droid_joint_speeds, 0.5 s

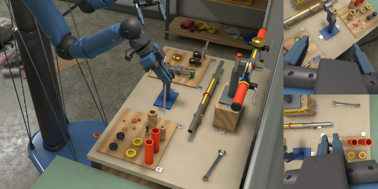R joints 3 23 102 7 -91 -9, 665 -226 292, 57 8 -82, 14 -99 0, 12. L joints 7 -6 136 35 -94 -36, 464 130 304, 53 -52 -67, -69 -72 1, 94. Torso joints 834. Base. Camera 1016 -1218 1088, -32 70 -64, 91 40 -1

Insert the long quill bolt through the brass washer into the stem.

[-0.26, 0.15, 0.14, 0.38, -0.43, -0.42, 1.00, -0.01, 0.00, 0.00, 0.00, 0.00, 0.00, 0.00, 0.000, 0.000, 0.000, 0.000]
